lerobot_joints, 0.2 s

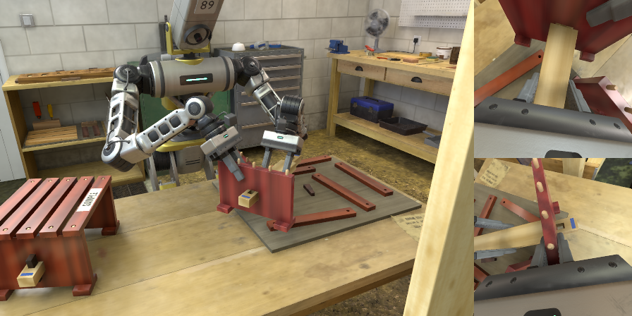R joints 52 17 -44 102 -138 88 21, 528 -14 176, 48 38 -79, 58 -82 -4, 18. L joints 38 22 -25 106 -129 98 -13, 491 101 134, 29 -43 -85, -82 -58 1, 51. Torso joints 324. Base. Camera 1318 -362 580, -85 36 -38, 39 92 -2
{"right_j1.pos": 52.3, "right_j2.pos": 17.1, "right_j3.pos": -44.4, "right_j4.pos": 102.0, "right_j5.pos": -137.7, "right_j6.pos": 87.6, "right_j7.pos": 21.0, "right_grip.pos": 16, "left_j1.pos": 37.7, "left_j2.pos": 22.0, "left_j3.pos": -25.4, "left_j4.pos": 106.3, "left_j5.pos": -128.7, "left_j6.pos": 97.7, "left_j7.pos": -12.8, "left_grip.pos": 47, "t1.pos": 324.1, "forward.pos": 0.0, "left.pos": 0.0, "turn_left.pos": 0.0}

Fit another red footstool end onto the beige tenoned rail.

{"right_j1.pos": 52.0, "right_j2.pos": 17.4, "right_j3.pos": -43.6, "right_j4.pos": 102.0, "right_j5.pos": -136.7, "right_j6.pos": 87.2, "right_j7.pos": 20.8, "right_grip.pos": 0, "left_j1.pos": 37.6, "left_j2.pos": 22.0, "left_j3.pos": -25.2, "left_j4.pos": 106.2, "left_j5.pos": -128.5, "left_j6.pos": 97.4, "left_j7.pos": -12.9, "left_grip.pos": 63, "t1.pos": 324.3, "forward.pos": -0.1, "left.pos": 0.0, "turn_left.pos": 0.0}
